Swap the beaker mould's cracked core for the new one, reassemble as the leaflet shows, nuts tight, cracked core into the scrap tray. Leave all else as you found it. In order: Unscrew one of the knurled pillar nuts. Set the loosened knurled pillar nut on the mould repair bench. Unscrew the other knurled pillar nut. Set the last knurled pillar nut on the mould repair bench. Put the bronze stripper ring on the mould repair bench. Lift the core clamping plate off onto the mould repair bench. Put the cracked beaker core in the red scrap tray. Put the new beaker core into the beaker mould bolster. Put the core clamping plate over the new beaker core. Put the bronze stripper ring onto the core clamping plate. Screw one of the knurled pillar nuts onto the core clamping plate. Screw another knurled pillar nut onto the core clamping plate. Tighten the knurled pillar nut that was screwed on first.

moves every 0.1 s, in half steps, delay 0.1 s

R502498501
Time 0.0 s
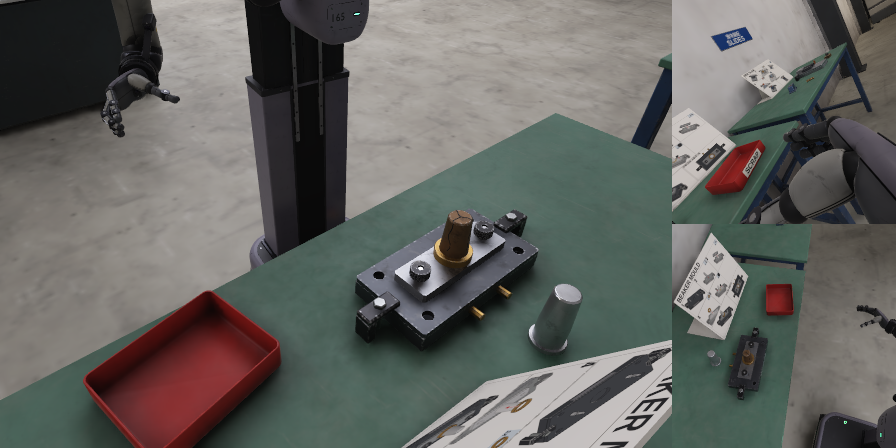C539 R424586429572516432431504428081t513490603i518589604m503590605r489590602e426512457

B505503500
B516509500
B530516500
B538521500
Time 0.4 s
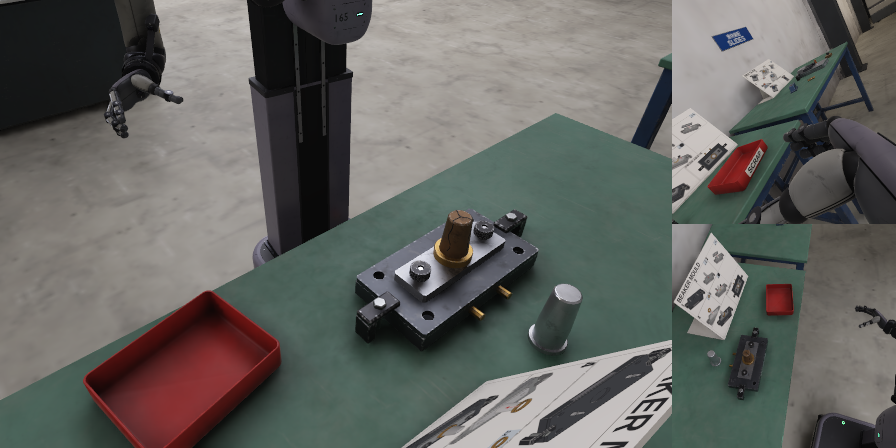C539 R429586426572516432431504428081t513490603i518589604m503590605r489590602e432512454

B539521501
B531517501
B517510500
hold
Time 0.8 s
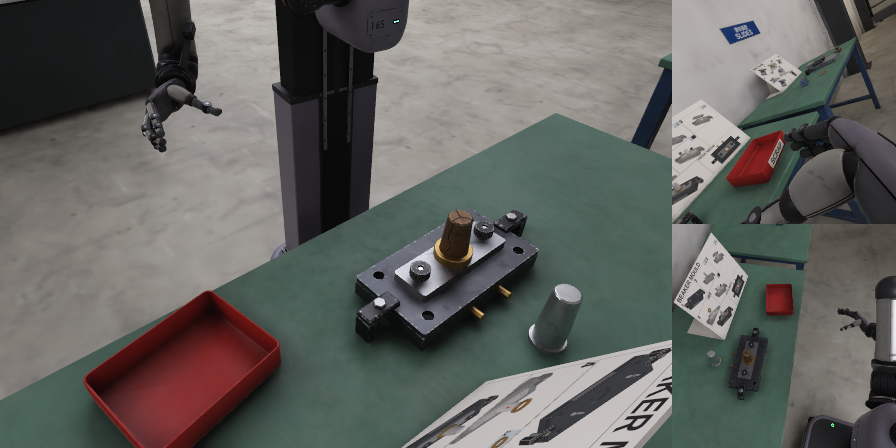C539 R445586417572517432431504428081t513490603i518589604m503590605r489590602e446512446

hold
hold
hold
hold
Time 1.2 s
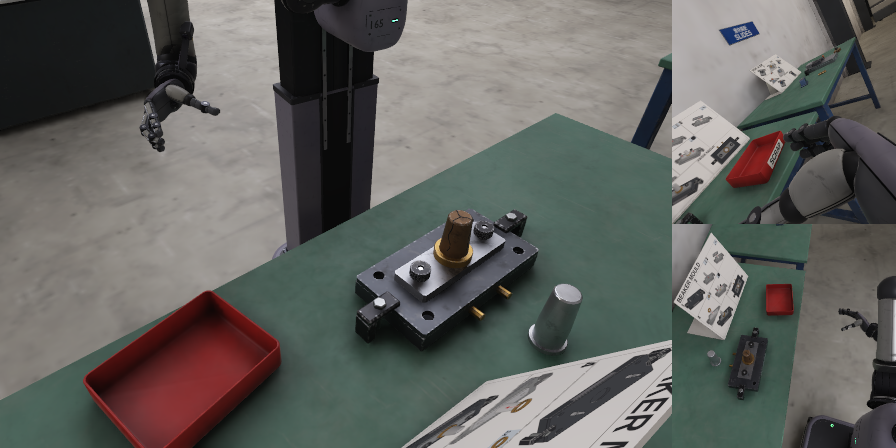C539 R443586418572516432431504428081t513490603i518589604m503590605r489590602e445512446

hold
hold
hold
Rm500499500
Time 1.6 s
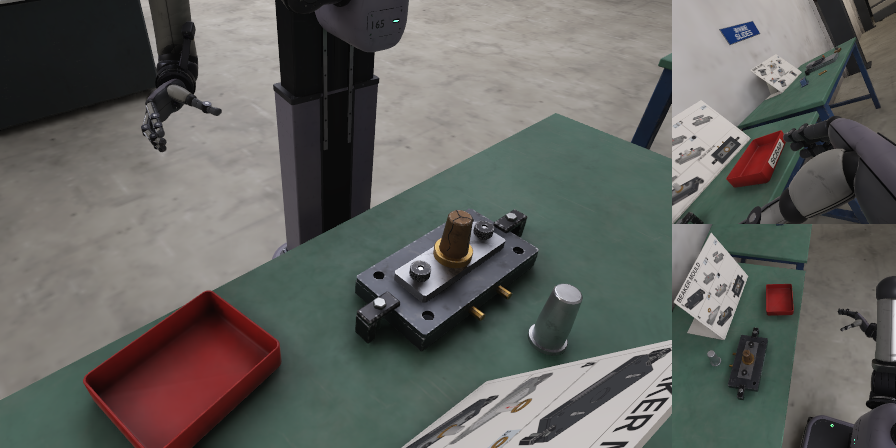C539 R443586418572516432431504428081t513490603i518589604m503590605r489590602e445512446

Ri498500500m500484499r500491501
Ri496500500m500463488r500464495
Ri496500500m501453468r502446473
Ri497500500m502464463r502456456
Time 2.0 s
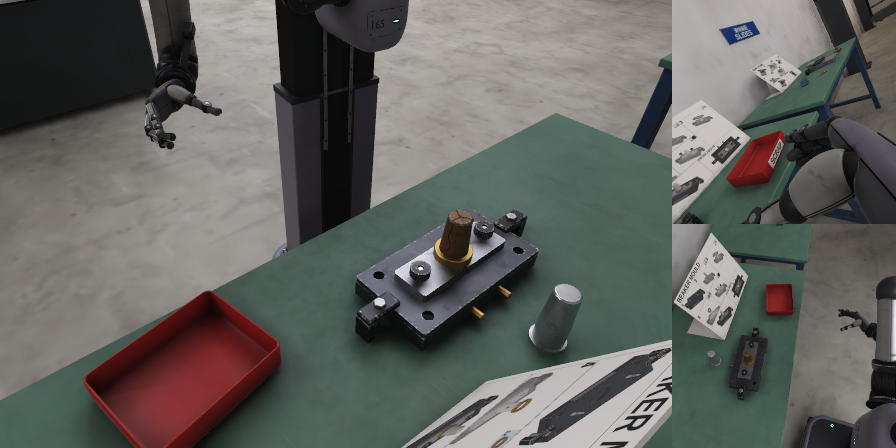C539 R443586418572516432431504428069t513490603i514589604m504553593r489554597e445512446

Rm502483472r502480463
Rr501496480
Rm500498494
Rm500500496r500500495
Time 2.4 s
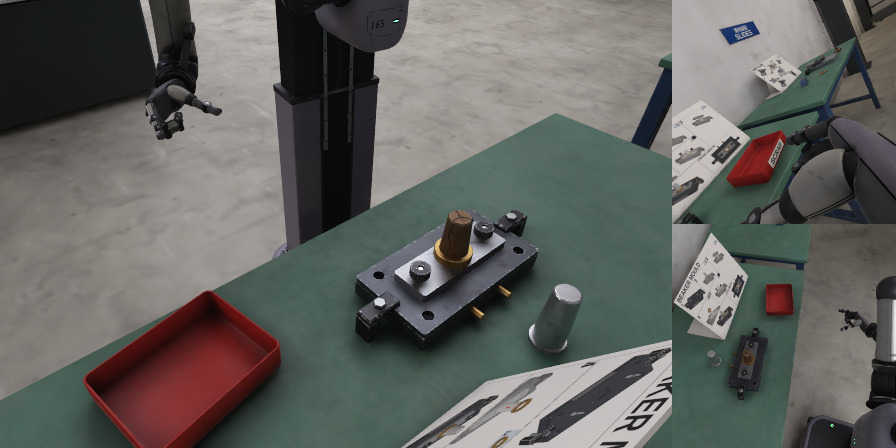C539 R443586418572516432431504428060t513489603i513589604m505536565r492533559e445512446

hold
R508500498499498497500
R516502493500494493500
R528504489500488488500
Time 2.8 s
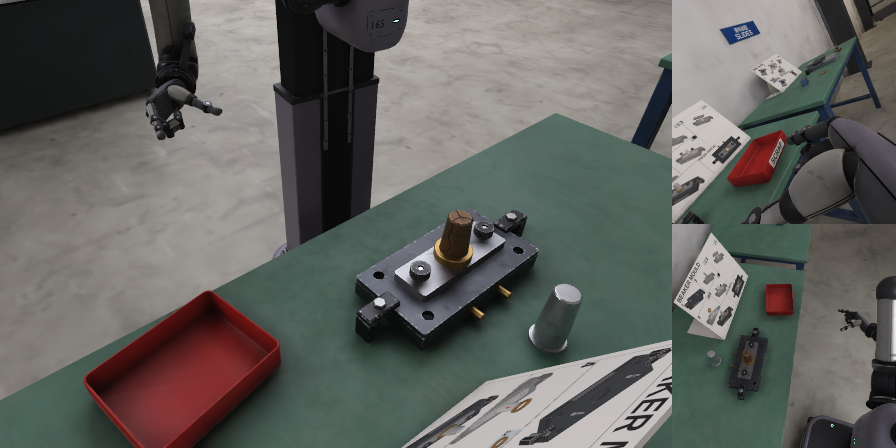C539 R444586418573515433432505427061t513489603i513589604m505537562r491534556e445512446

R538506484502482482500e501510491
R552506480503476476500e503512488
R564508476502472471500e502516485
R578508473503466464500e502518485
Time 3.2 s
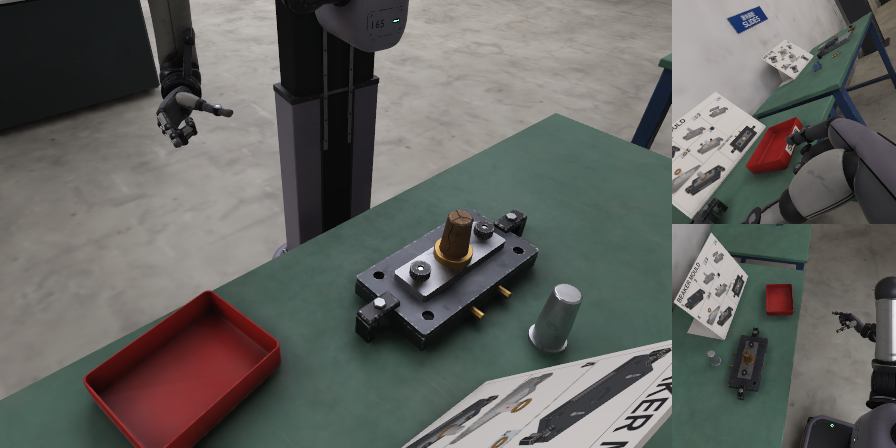C539 R452587415582506442442514420061t513489603i513589604m505537562r491534555e445513445

R588506472504462460500e503520483
R598504474506456457500e502524482
R607500475507450455500e503524480
R614496479508446453500e503526480
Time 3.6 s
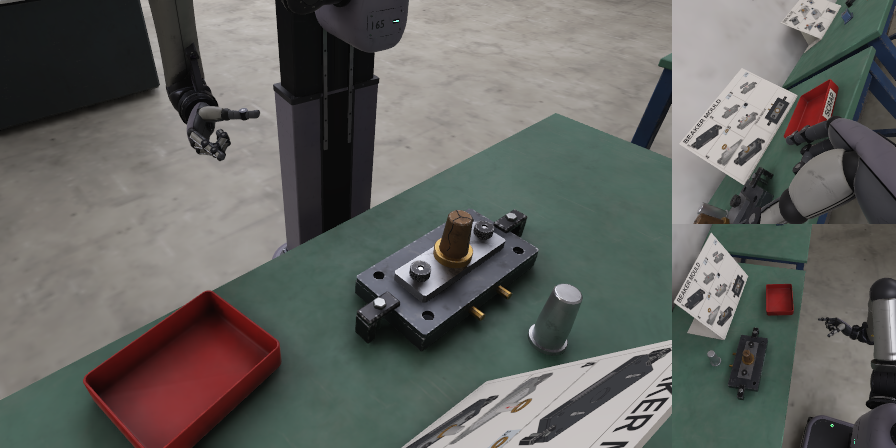C539 R467587411592486463467527409061t513489603i513589604m505537562r491534555e446517442

R621490483509442451500e503528480
R627482489510438450500e503530480
R629474493510434450500e503530480
R628466499511430452500e505532480
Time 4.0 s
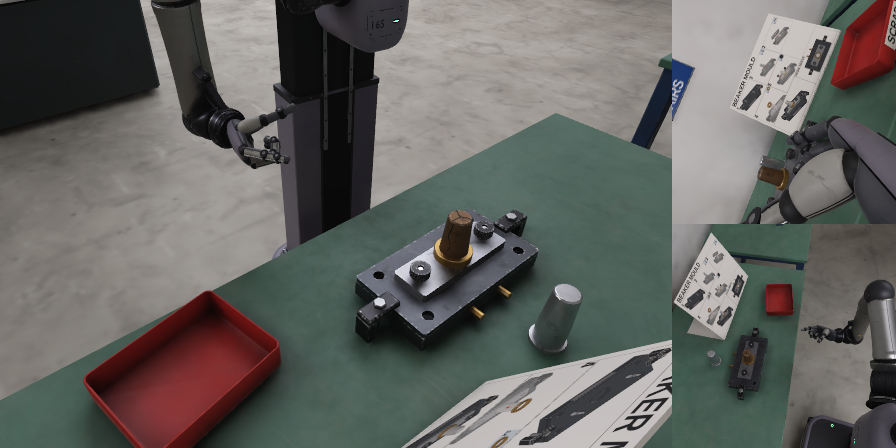C539 R487584410592461494508535407061t513489603i513589604m505537562r491534555e446522439

R623460503510426454500
R615454508507424458500
R604450510505424461500e502542482
R590448511502426466500e497544486
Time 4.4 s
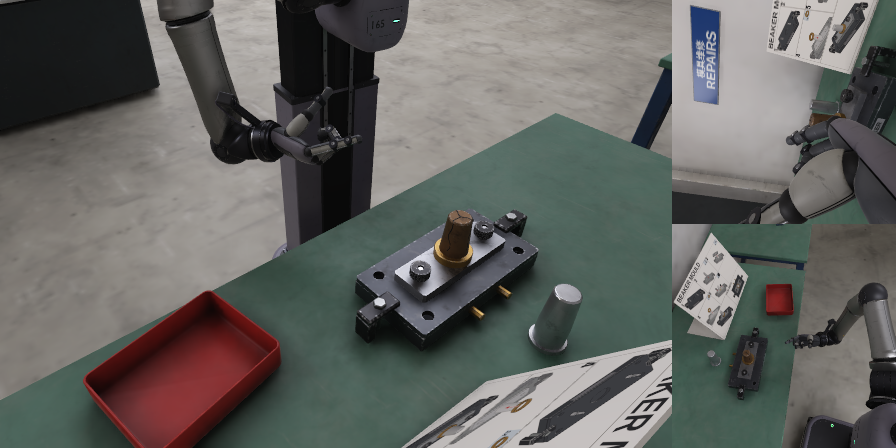C539 R506577412574438527554531422061t513489603i513589604m505537562r491534555e447528435

R574448510499426471500e493548489
R556448509496428476500e492550490
R538452503493434484500e486548496
R522456495491440492500e484548499
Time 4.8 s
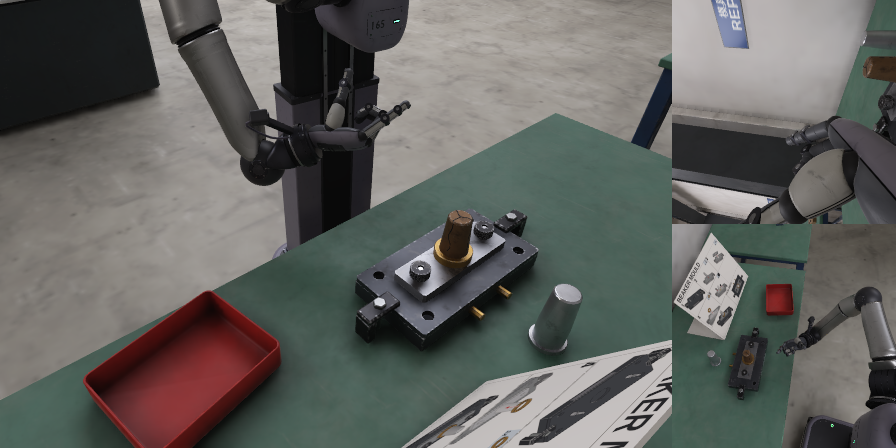C539 R515568414547429553585519451061t513489603i513589604m505537562r491534555e446536434

R507460485487448499500e482548503
R495464478483456508500e480546506
R485470472481464516500e477542511
R481478467477476526500e475538513
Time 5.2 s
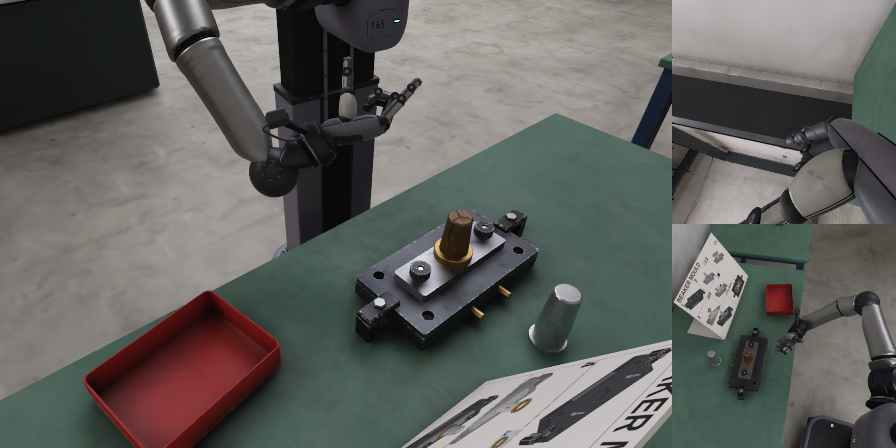C539 R515562411531435570595518474061t513489603i513589604m505537562r491534555e443543434

R482490465473486533500e477532514
R487506464467498538500e481526512
R497522463458508542500e484522511
R504534460449516544500
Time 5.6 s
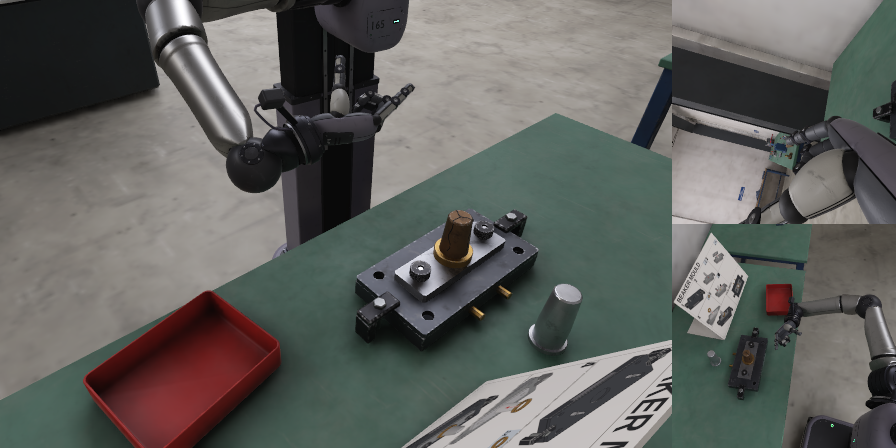C539 R513563406539456581591532474061t513489603i513589604m505537562r491534555e440548436

R508544453440522543500
R509548444434524542500
R507548436429526538500
R499544429429528536500
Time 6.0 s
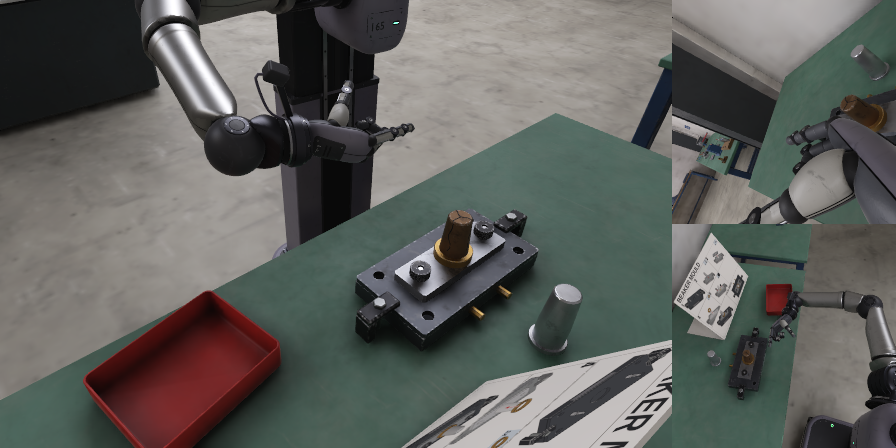C539 R515573397555496583578539451061t513489603i513589604m505537562r491534555e439547437

R490536421431530532500
R481526417434530530500
R476516417438528528500
R472508419442526525500e488508509
